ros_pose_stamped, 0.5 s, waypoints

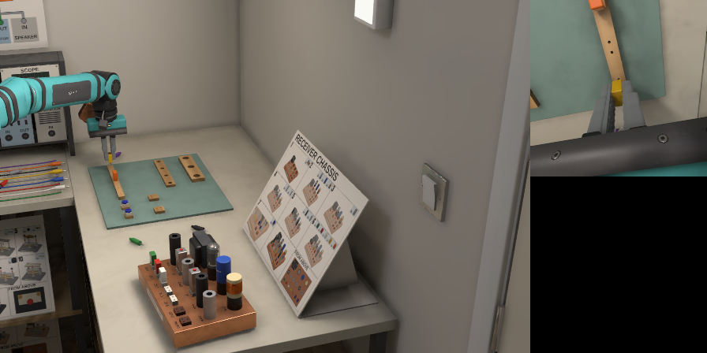R 767 -205 59, 0 0 -100, -42 91 0, 11. Base. Camera -1236 -869 948, 90 8 -42, 9 -100 0
pose: {position: {x: 0.7668, y: -0.2050, z: 0.0593}, orientation: {x: -0.214, y: 0.977, z: -0.001, w: 0.001}}
gripper: {position: 0.0107}
base: {forward: 0.0000, left: 0.0000, turn_left: 0.000}

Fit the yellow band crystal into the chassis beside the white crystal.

pose: {position: {x: 0.5934, y: -0.2884, z: 0.1067}, orientation: {x: -0.222, y: 0.975, z: -0.001, w: -0.002}}
gripper: {position: 0.0008}
